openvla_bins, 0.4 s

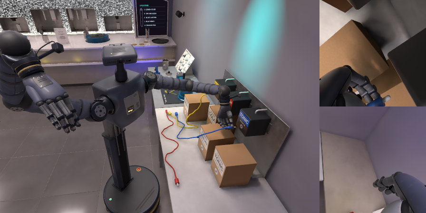R -284 31 534, 0 83 56, 82 32 -48, 96, tips 15 -12 123, 21 106 124, 4 106 125, -13 107 122, -28 104 102. L 438 125 1113, 17 86 -49, 8 -51 -86, 13, tips 16 -33 125, 22 -60 125, 5 -61 125, -12 -57 122, -27 -57 110. Base. Camera 1015, 0 -83 -56

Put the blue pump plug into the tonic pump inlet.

128 128 128 128 128 128 255 128 128 128 128 128 128 128 128 128 128 128 128 128 128 128 132 127 129 128 128 128 1 128 128 128 128 128 128 128 128 128 128 128 128 128 128 128 128 128 128
